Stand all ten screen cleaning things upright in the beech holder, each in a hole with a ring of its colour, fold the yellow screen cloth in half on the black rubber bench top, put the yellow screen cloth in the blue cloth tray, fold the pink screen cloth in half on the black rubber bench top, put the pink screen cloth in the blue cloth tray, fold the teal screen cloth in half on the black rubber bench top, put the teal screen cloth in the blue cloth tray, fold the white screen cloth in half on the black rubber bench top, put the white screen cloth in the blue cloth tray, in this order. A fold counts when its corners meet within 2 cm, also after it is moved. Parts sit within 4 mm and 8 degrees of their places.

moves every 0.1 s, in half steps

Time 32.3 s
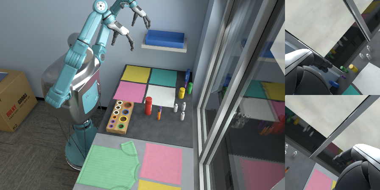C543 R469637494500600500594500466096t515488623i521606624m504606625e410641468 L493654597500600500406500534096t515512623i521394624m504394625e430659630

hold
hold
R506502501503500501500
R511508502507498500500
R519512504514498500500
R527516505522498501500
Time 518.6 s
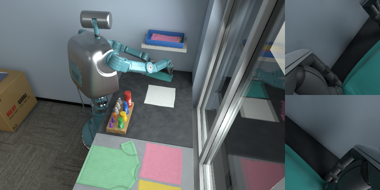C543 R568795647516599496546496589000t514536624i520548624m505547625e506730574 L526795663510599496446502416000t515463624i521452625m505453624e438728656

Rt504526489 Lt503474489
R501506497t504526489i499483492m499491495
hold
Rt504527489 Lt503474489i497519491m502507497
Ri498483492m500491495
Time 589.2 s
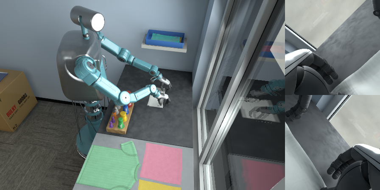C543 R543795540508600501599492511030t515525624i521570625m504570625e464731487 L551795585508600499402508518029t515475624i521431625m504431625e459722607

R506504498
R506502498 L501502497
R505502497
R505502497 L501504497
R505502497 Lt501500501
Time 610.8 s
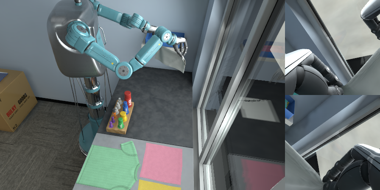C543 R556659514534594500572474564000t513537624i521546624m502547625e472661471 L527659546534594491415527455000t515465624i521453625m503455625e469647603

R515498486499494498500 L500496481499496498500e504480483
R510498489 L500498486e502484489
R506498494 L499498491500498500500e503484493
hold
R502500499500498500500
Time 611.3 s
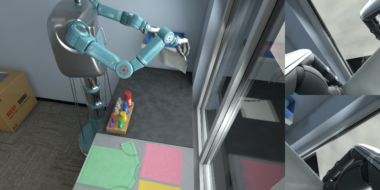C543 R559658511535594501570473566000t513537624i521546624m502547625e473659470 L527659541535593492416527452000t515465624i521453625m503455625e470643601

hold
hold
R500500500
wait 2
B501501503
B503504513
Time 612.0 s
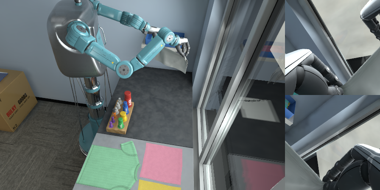C543 R559658511535594501569473567000t513537624i521546624m502547625e473659471 L527659542535593491416527452000t515465624i521453625m503455625e470643601

L501500502 B505508527
B508513541
B511517553
B513519562
B514521568
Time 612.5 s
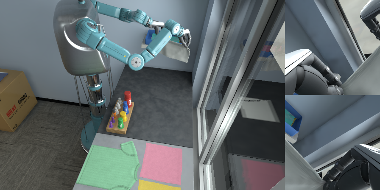C543 R568658547534594507557473577000t513537624i521546624m502547625e490659492 L531659571536593497426527439000t515465624i521453625m503455625e465643620

B514522572
B514523573
B514522570
B513520565
B512518557
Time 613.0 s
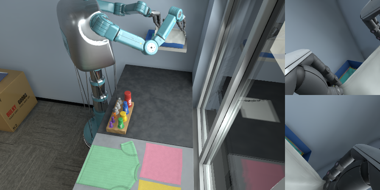C543 R569659606531594515535474590000t513537624i521546624m502547625e508659532 L527659620535593507445527421000t515465624i521453625m503455625e450643649

B510514546
B507510534
B504506520
hold
hold
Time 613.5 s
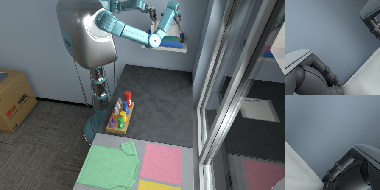C543 R565658630530594519524474593000t513537624i521546624m502547625e512659550 L521659639534593511454527415000t516465624i521452625m503455625e442643659

hold
hold
hold
hold
hold
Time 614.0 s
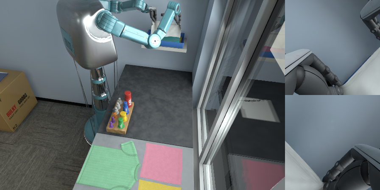C543 R565658630530594519525473593000t513537624i521546624m502547625e512659550 L522659639534593511454527416000t516465624i521452625m503455625e442643659

hold
hold
hold
hold
hold
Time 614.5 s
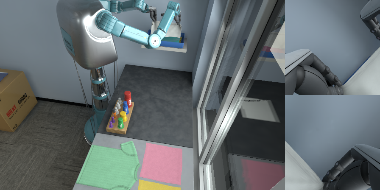C543 R565658630529594519525473593000t513537624i521546624m502547625e512659550 L522659638534593511454527416000t516465624i521453625m503455625e442643659

hold
L500500500
hold
hold
hold
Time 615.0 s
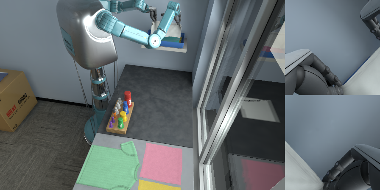C543 R565658630529594519525473593000t513537624i521546624m502547625e512659550 L522659638534593511454527416000t516465624i521453625m503455625e442643659

hold
hold
R500500500
hold
hold
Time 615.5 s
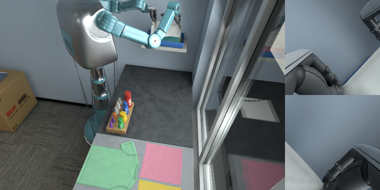C543 R565658630530594519525473593000t513537624i521546624m502547625e512659550 L522659638534593511454527416000t516465624i521453625m503455625e442643659

hold
hold
hold
hold
hold
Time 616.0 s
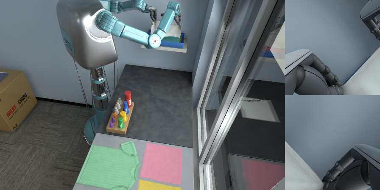C543 R565658630529594519525473593000t513537624i521546624m502547625e512659550 L522659638534593511454527416000t516465624i521453625m503455625e442643659

hold
hold
hold
hold
hold
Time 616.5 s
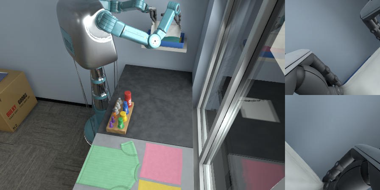C543 R565658630529594519525473593000t513537624i521546624m502547625e512659550 L522659638534593511454527416000t516465624i521453625m503455625e442643659

hold
hold
R500502500 L500502500
R500506500 L499504498e500494504
R499510498 L499510498e500490507
R501514497 L499514498e500492507
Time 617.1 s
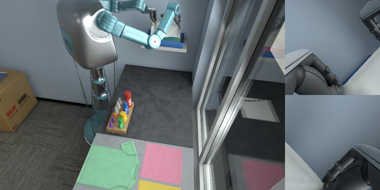C543 R565660629530594519525473593000t513537624i521546624m502548625e512660549 L522660638534593511454527416000t516465624i521453625m503455625e442642660

R500520496 L501520497e499496506
R500528496 L500526496e498502504
R500528496 L500528496e498502504
R500530496 L497530495e498494508
R500532496 L497530495e500490507
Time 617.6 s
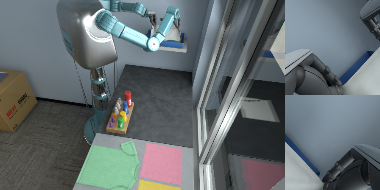C543 R565667628529594519525473593000t513537624i521546624m502548625e510664547 L521667637534593511454527416000t516465624i521453625m503455625e442642661

R500532496 L500530496e498490508
R501532497 L501532497e498488508
R501532502 L501532502e500488507
R502532506 L500530507e498490508
R502530511 L502528511e495498510
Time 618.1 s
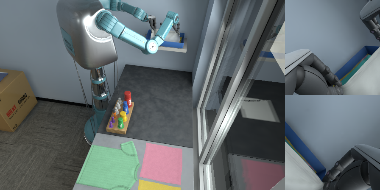C543 R565675629529594519525473593000t513537624i521546624m502548625e508667546 L521675637534593511454527416000t516465624i521453625m503455625e442639663

R502528515502500499500 L501528513
R503526517 L503528517502500499500
R505524518 L505522518
R504520521502500499500 L504520521503500501500
R505520523504500500500 L505520523
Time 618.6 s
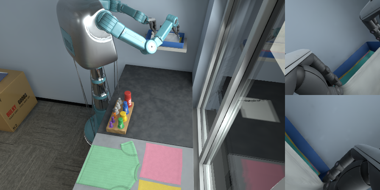C543 R566682634530593521524472593000t513537624i521546624m502548625e506669548 L522681642534593512454528416000t516465624i521453625m503455625e440641664

R506520525 L506520525503500501500
R506520525502498499500 L504520526506498501500
R504518526503498498500 L506518525
R504516526 L506516525504500500500
R506516525503500498500 L504516526506500501500
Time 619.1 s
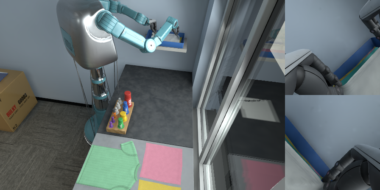C543 R567686640530592523523469592000t513537624i521546624m502548625e505669553 L524686649534593516454531417000t515465624i521453625m503456625e439643666

R505516527503500498500 L504516526506500501500
R505516527505500497500 L505516527506498498500
R505516527506498498500 L505516527506498498500
R507516526506498498500 L506516525504500500500
R506516525 L506518525506500501500
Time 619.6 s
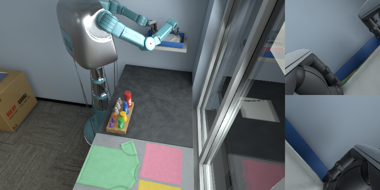C543 R568691648531591528522465591000t513537624i521546624m502547625e504668558 L525691656533592521455535418000t515465624i521453625m503456625e438645667

R503518524503498498500 L506518525507498500500e495520496
R505518523505498497500 L505516523506498498500e493524497
R506518520505500497500 L503516519506500498500e494520499
R503514517503500498500 L503514517504500500500e497510499
R503510512 L503512512503500501500e499506498
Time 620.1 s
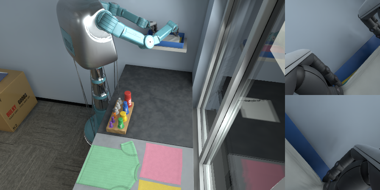C543 R569695653533589531521461590000t513537624i521546624m502547625e503668563 L526695662533591526455539420000t515465624i521453625m503456625e437649666

R503508508503500501500 L503508508503500501500
R502504506 L502504506
hold
R501500502
hold
hold
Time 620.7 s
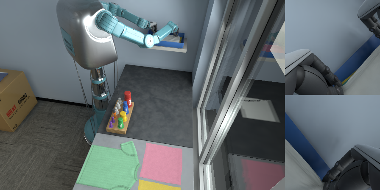C543 R569696654532589532521460589000t513537624i521546624m502547625e503667564 L526696663533591527455540420000t515465624i521453625m503456625e437650666

hold
R499500498t505525490i498486493m503492496 L499500498t502474489i498515493m501505496
R500498496t504514495i499498498m502500498 Lt501486495i499503498m500496499
Rt503500500i500511502m500510500 L498498497t500499499i500490501m501486501
R501498497t502494501i500515502m500513500 L500498496t500504500i500486501m501484501
R498500497t503492501i500517502m500513500 L500498496t500507501i500484501m501485501
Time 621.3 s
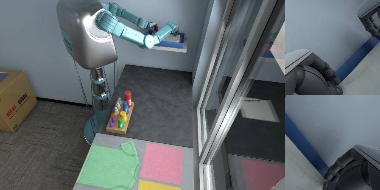C543 R569695654533589532521460589003t514537624i521554626m503555625e503667564 L526695662533591527455540420003t515463623i521445625m503445625e437650666

R498500497i500510499m501508500 Lt500506501i500491500
Rt500497500i500503499m500503500 Li500497499m500497500
Li500501499
Rt500501500m500499500 Li500501500
Ri500499500
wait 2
R500496500 L500496500
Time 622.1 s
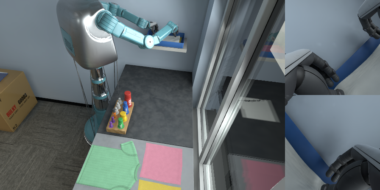C543 R569695653532589532521460589016t515531625i521562625m504562625e503668563 L526695662533591527455540420016t515469624i521437625m504437625e437650666

R500494500 L499494498
R501488497 L499488498
R501484497 L499484498
R500476496 L501476497
R498472497 L500472496
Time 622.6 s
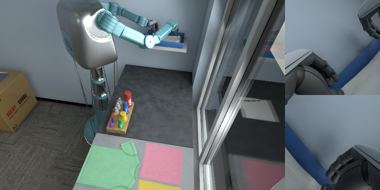C543 R569691652533589532521460589016t515531625i521562625m504562625e503667563 L526691661533591527455540420016t515469624i521437625m504437625e437648667

R497470492 L496470490
R497472483498500501500 L492472484
R497480473496502500500 L486478474496502500500
R496486464494502502500 L482486464493504500500
R496490460494502502500 L478492462493502500500
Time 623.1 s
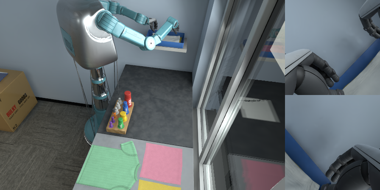C543 R569686647532590529522463590016t515531625i521562625m504562625e505668558 L524685655533591524454538420016t515469624i521437625m504437625e437646668

R496490460495504503500 L478492462493502500500e500498500
R494494461495504503500 L480492461493504500500e502496499
R494492464494504502500 L482492464493504500500
R496494467494502502500 L482496469494502502500
R497494473497502502500 L486494474496502500500
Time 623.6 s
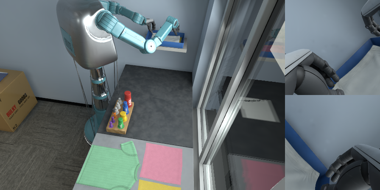C543 R567683636532592523526468591016t515531625i521562625m504562625e505670551 L518683645534593517452533419016t515469624i521437625m504437625e437647667

R499496479497502502500 L489496479496502500500
R498496485 L492496484
R498498489 L493498488
R500498493 L496500493498500501500
R500500496 L498500497
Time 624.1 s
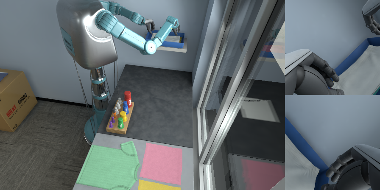C543 R567683633531592522526469591016t515531625i521562625m504562625e506670548 L516683641534593515451531418016t515469624i521437625m504437625e437647667

hold
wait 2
R500498500t500494500i500505500m500506500 L499498498t500506500i500494500m500494500
R499496498t500489500i500511500m500511500 L498496497t500511500i500489500m500489500
R497492495t500484500i500516500m500514500 L497492495t500516500i500484500m500486500
R492490491t500482499i500518500m500515500 L495490492t500518500i500482500m500482500
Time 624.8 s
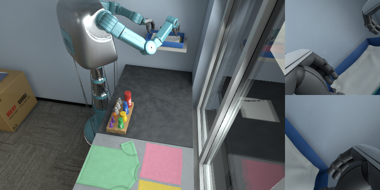C543 R567682632531592522526469591034t515522625i521572625m504572625e506670547 L516682641534593515451531418035t515478625i521428625m504428625e437647667

R490486488t500481499i500518500m500517500 L491486489t500519500i500482500m500483501
R490482488t500482500i500517500m500518500 L490482488t500517500i500484500m500482500
R491480486 L489480486e506482501
R490482485 L489482486e507476500
R490484488 L491484489e507478500
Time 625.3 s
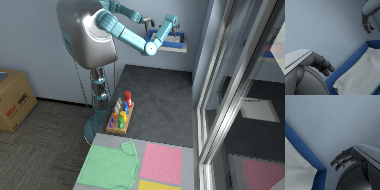C543 R564677629531592522527469591079t515499625i521594625m504593625e506670544 L513678637534593515451531418078t515500625i521406626m504406625e439644666

R492486491498500501500m500501500 L494486490e506482498
R496492493 L496492493e503488501
R498492497 L498494497
hold
hold
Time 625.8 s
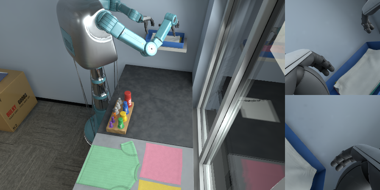C543 R563675627531593521527470592080t515499625i521594625m504594625e507670543 L512675636534593515451531418080t515501625i521406626m504405625e439641666

L500500500
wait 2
B496500500
B485500500
B470500500
B456500500
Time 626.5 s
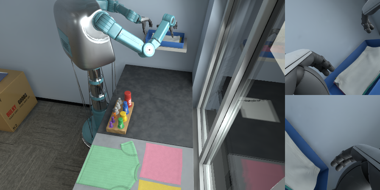C543 R557676623531593521527470592080t515499625i521594625m504594625e502670539 L506676631533593514451530418080t515501625i521406626m504405625e434641662

B447500500
B444500500
B448500500
B457500500
B470500500
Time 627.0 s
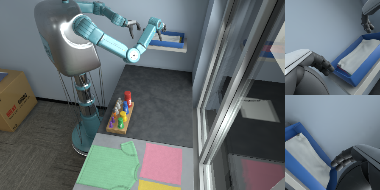C543 R535675606531593522527470592080t515499625i521594625m504594625e479670522 L484675614534593515451531418080t515501625i521406626m504405625e412641645

B485500500
hold
hold
hold
hold
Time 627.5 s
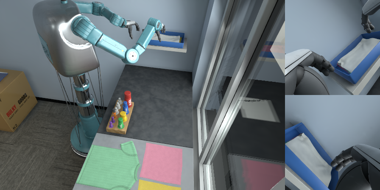C543 R533675605531593521527470592080t515499625i521594625m504594625e476670520 L483675613534593515451530418080t515501625i521406626m504405625e409641643

hold
hold
hold
hold
hold
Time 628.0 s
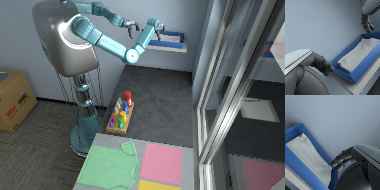C543 R533675605531593521527470592080t515499625i521594625m504594625e476670520 L482675613534593515451530418080t515501625i521406626m504405625e409641643

hold
hold
hold
hold
hold
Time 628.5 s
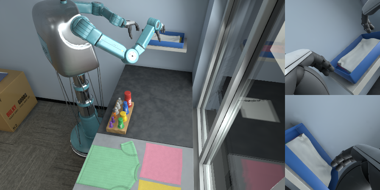C543 R533675604531593521527470592080t515499625i521594625m504594625e476670520 L482675613534593515451531418080t515501625i521406626m504405625e409641643

hold
hold
hold
hold
hold
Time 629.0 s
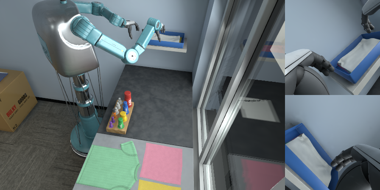C543 R533675604531593521527470592080t515499625i521594625m504594625e476670520 L482675613534593515451531418080t515501625i521406626m504405625e409641643

done
